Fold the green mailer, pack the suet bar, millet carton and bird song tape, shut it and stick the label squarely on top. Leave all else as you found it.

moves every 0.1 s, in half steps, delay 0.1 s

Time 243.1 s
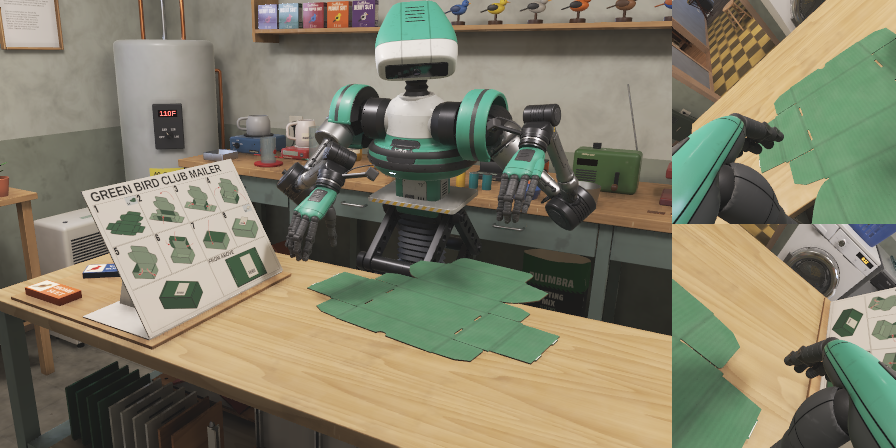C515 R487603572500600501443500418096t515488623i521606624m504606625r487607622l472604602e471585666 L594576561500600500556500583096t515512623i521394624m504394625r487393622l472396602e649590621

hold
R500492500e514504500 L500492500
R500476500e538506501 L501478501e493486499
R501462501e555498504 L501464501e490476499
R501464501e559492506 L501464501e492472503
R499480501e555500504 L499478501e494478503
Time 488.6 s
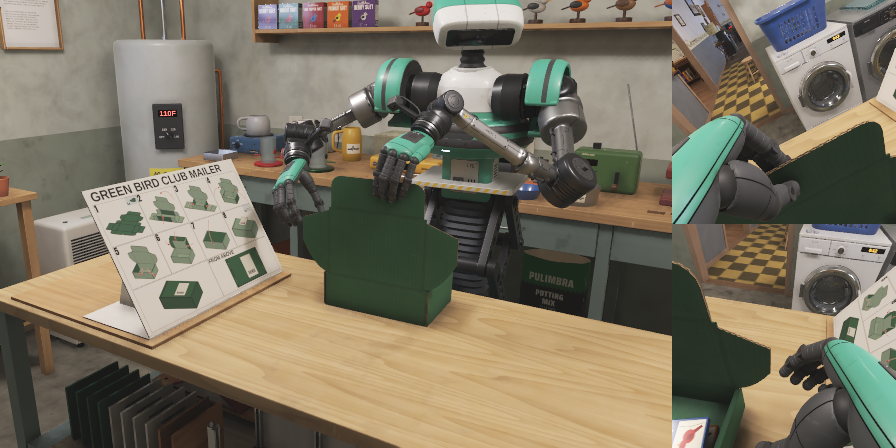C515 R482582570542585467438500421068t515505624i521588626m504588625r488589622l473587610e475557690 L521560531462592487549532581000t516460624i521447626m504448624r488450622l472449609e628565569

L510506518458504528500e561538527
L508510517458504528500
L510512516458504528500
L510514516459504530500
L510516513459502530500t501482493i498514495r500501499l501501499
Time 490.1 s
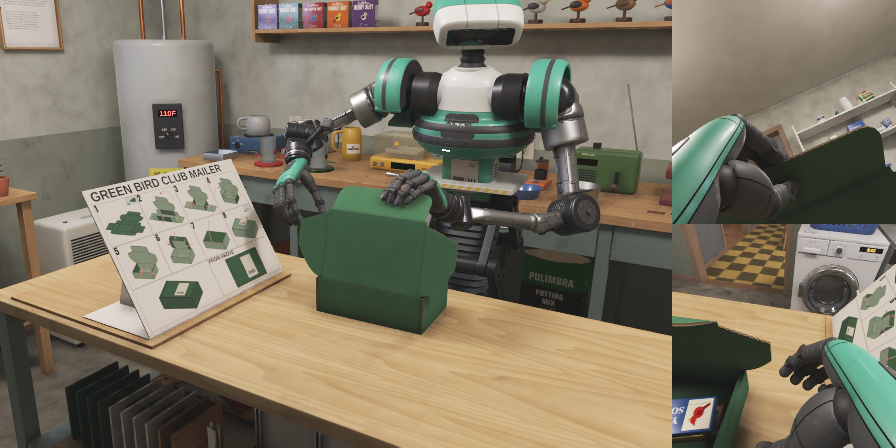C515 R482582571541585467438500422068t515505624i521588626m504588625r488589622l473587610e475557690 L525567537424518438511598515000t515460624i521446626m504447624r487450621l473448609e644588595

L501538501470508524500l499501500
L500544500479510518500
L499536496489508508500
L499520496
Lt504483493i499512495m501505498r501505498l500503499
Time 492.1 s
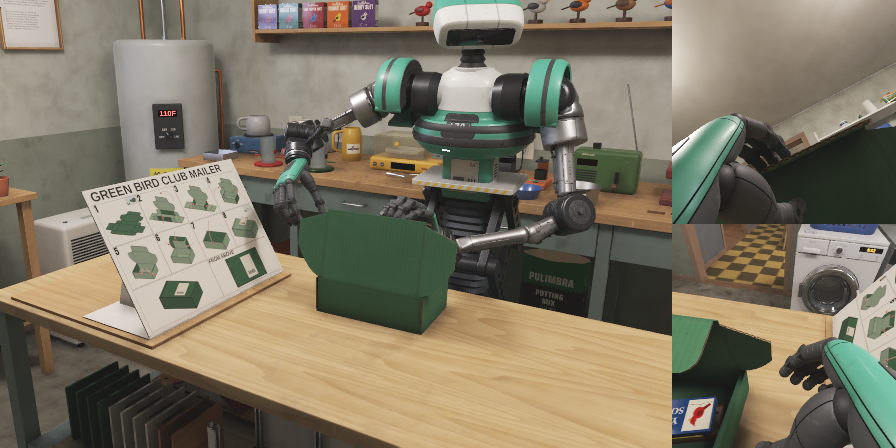C515 R482582571541585467438500422068t515505624i521588626m504588625r488589622l473587610e475557690 L525583538431512428506599511043t515479624i521422625m504419624r488420620l472424609e640590600

L496522487518500490500i500506501m500504501l500502500
L496520490514500492500i500507500m500506501r500506500
Lm500508500r500508500
L504492504507498496500i499504500m500508500e504508521
L510476513511498494500i499500500m500508499r499506500e511514540
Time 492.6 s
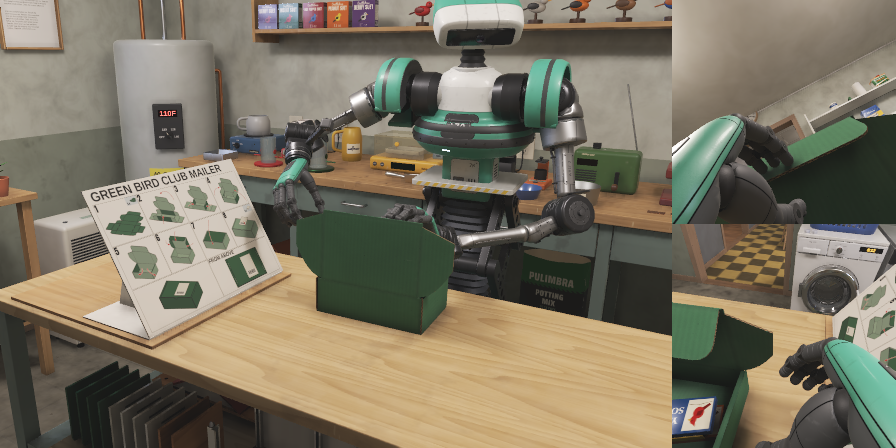C515 R482582570541585467438500422068t515505624i521588626m504588625r488589622l473587610e475557690 L525585537432523430512597520038t515479624i521430625m504423626r488424620l472425609e640591603

L516464518514498492500i500498500m500507499r499505501
L516460518514498492500r499504501
L514456517517498492500e497512554
L513454516517500492500i500499500e497508534
L516454524516500493500m500499500e508502517
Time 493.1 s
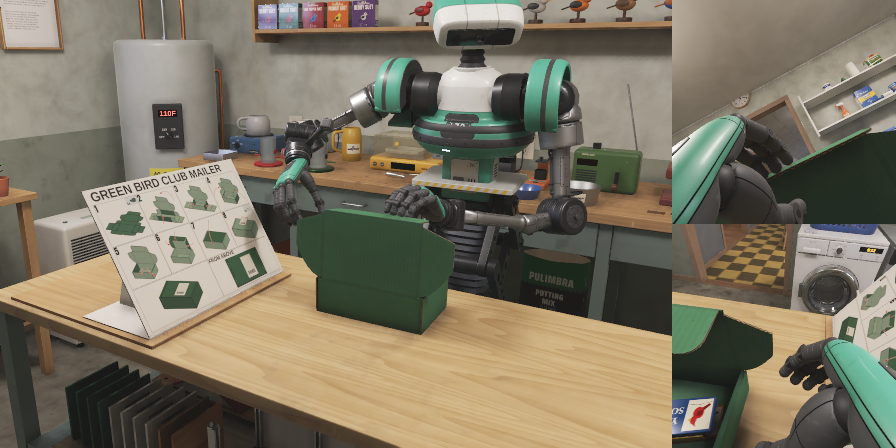C515 R482582571541585467438500422068t515505624i521588626m504588625r488589622l473587610e475557690 L528576543435538434519592534036t515479624i521428625m504429625r487429621l472425609e641595615

L521460535517500492500m500498500e517500511
L525462545517500492500m500498501r500499500e524498504
L527464550516500490500r500498500
L518478535511500492500r500498500
hold
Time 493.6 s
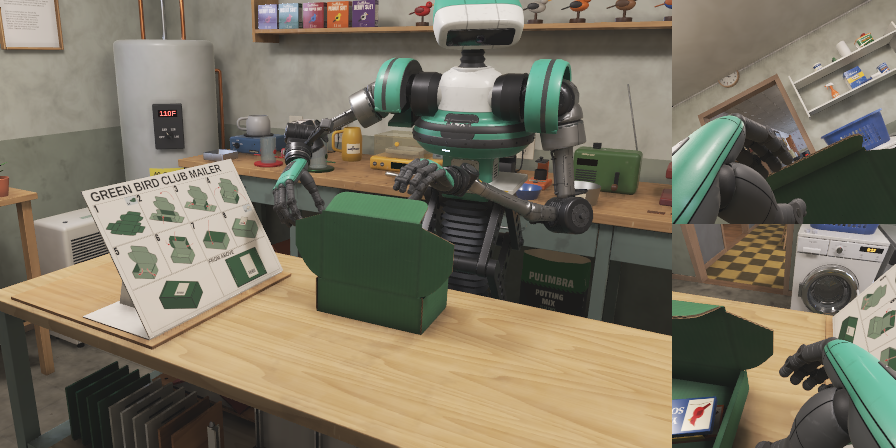C515 R482582571541585467438500422068t515505624i521588626m504588625r488589622l473587610e475557690 L534567553439551440525585546037t515479624i521427625m504427626r487428621l472425609e646594616

Lr500499500
hold
L503498497501500501500
R496494487499500496500 L524496470514506503500
R490488473494500492500 L550492436530512501500
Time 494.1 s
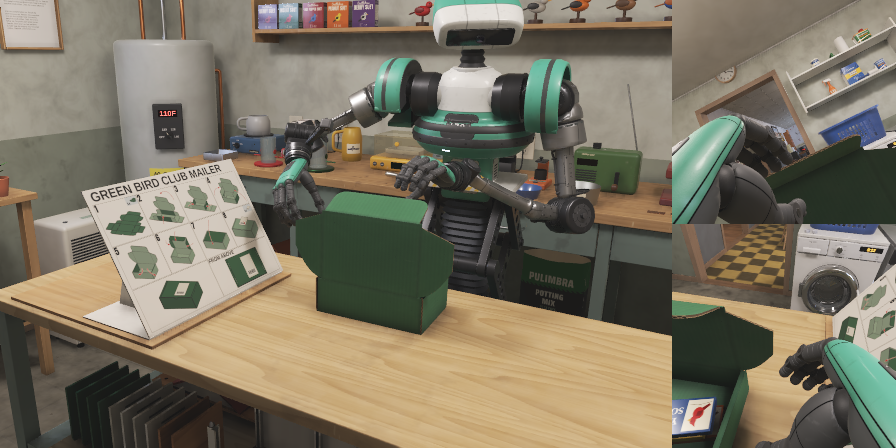C515 R481581570542584466438500422068t515505624i521588626m504588625r488589622l473587610e475557689 L535567552437553443525583549037t515479624i521427625m504427626r487427621l472425609e648593613

R487484462493500490500 L565490412541514501500
R487484459493500490500 L568490407544514501500e586426394
R486486460493500490500 L565492410544514501500e586412403
R486484463492502492500 L562494412547514501500
R487484465492502492500 L555502414549512501500
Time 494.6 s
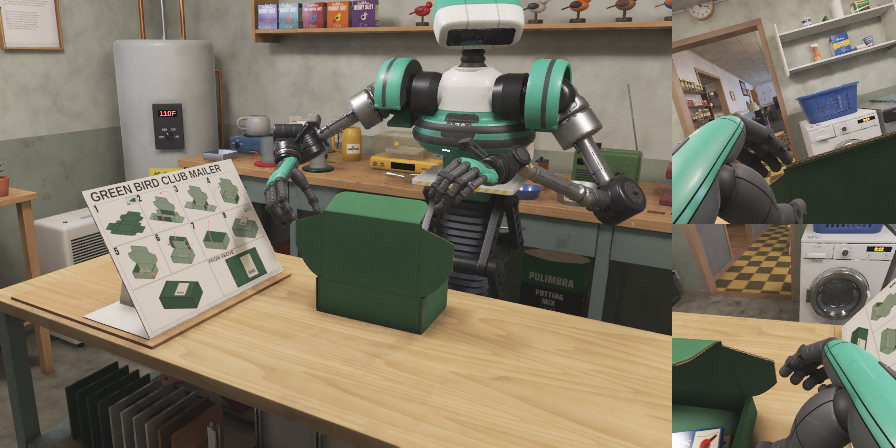C515 R478577559549578461438501422068t515505624i521588626m504588625r488589622l473587610e476560680 L552565529431568474531560574037t515479624i521427625m504427626r487427621l472425609e669574588

R486484463490500490500 L547510411552508501500
R484486462492500489500 L535524408555504501500
R484486462493502490500 L524534408557500500500
R486484460492502492500 L513544408561498499500
R486484463492500492500 L504550411561496499500
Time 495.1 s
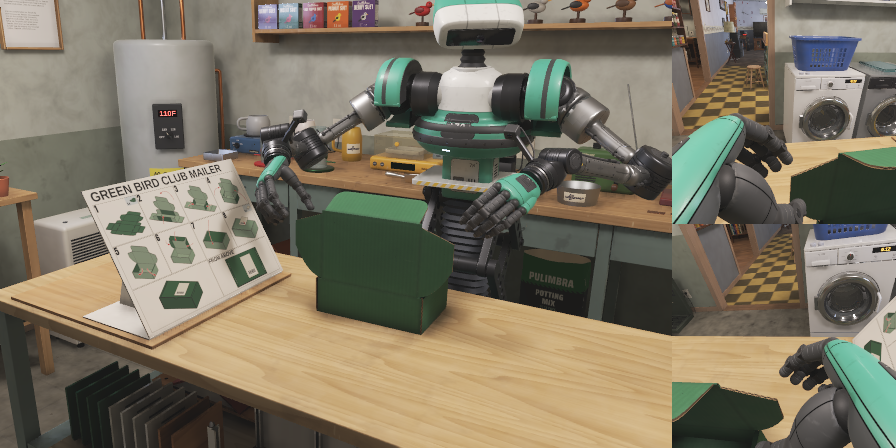C515 R475573549556570455437500422068t515505624i521588626m504588625r488589622l473587610e478561671 L561571506430570511533518593037t515479624i521427625m504427626r487427621l472425609e669558574

R490488476494500494500 L499536442544496499500
R496496490 L497516477
hold
hold
hold
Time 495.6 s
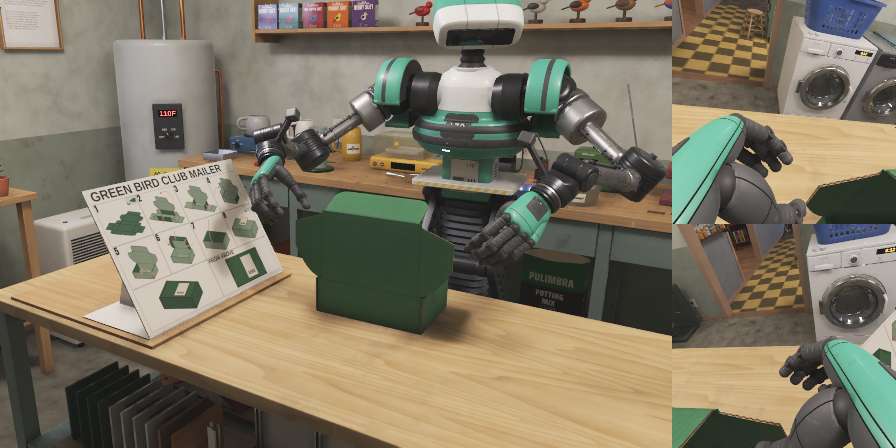C515 R474572546558567454437500422068t515505624i521588626m504588625r488589622l473587610e479561668 L561575499430567523531500595037t515479624i521427625m504427626r487427621l472425609e662559570

R500500500
hold
R499500499 L500502500
R500500500
hold
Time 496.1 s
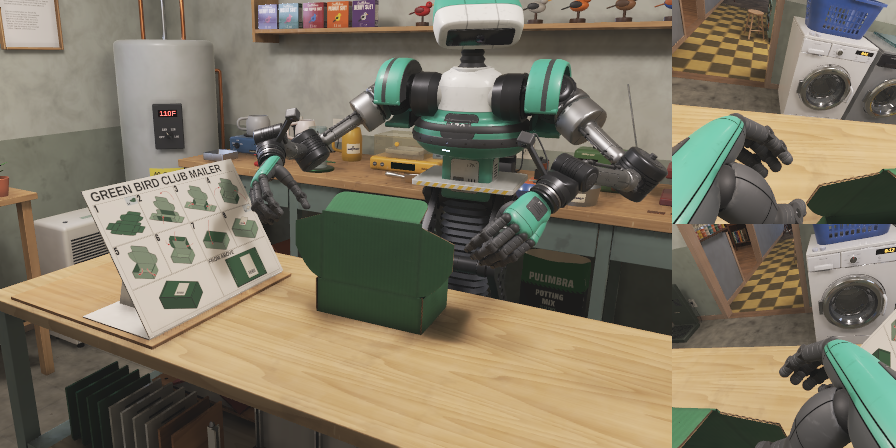C515 R473572546558567454437500422068t515505624i521588626m504588625r488589622l473587610e479561668 L561576499430567523531500595037t515479624i521427625m504427626r487427621l472425609e662559571

hold
hold
R507510499497502500500t500504500i500497500m500496500r500496500l499500499 L483504511499500501500t500496500i500505500m500505500r500504500l500504500
R517522497494504500500t500510500i500491500m500490500r500491500l499494499 L465510524497498503500t500495500m500506500r500505500l500505500
R523528497494504500500t500511500i500489500m500488500r500489500l499493499 L453514530496498504500t500499500i500501500m500501500
R521526496496504501500t500511500i500489500m500488500r500488500l500494499 L453514530496498504500t501494499i500503499m500502499
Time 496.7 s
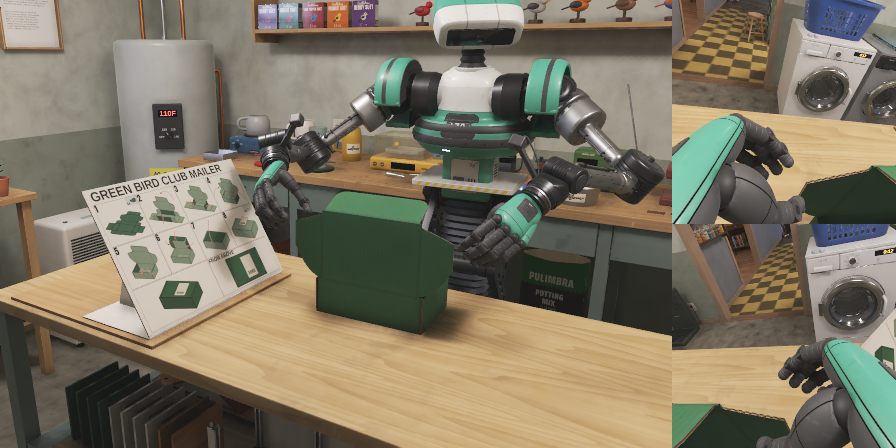C515 R476576545557566451436498423052t515513625i521580626m504579625r488581622l473580610e480564669 L555578503428567521530502595029t515475624i521431625m504431626r487431621l472430609e660561571

R521526496496504501500t500510500i500488500m500488500r500488500l500492499 L456514530494496503500t500499500i500501500m500501500
R521526496496504501500t500510500i500494500m500495500r500494500l500496500 L459512527t500497500i500503500m500502500
R514516497t500503500i500494500m500496500r500495500l500496500 L475506517497498503500t500491498i500505499m500504499
Rt500504500l500496500 L490502507t500501500i500499500m500501500
Rt500502499i500497499 L499502501500500500500i500498500m500499500
